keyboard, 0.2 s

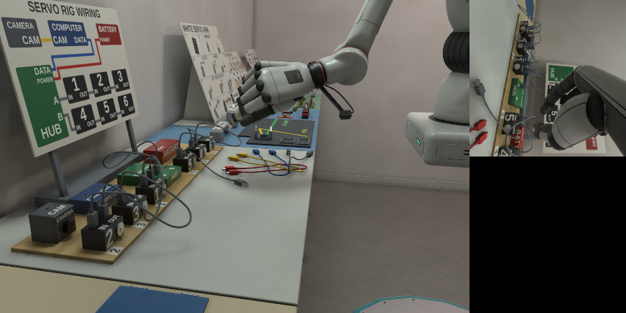R 16 188 998, -71 57 41, -62 -24 -75, 3, tips 29 45 177, 30 86 178, 8 53 98, -14 52 85, -30 52 79. Base. Camera 344, 0 28 96, 100 -1 0

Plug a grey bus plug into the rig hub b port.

> d14 f25 s21 i4 e2 l2 x1
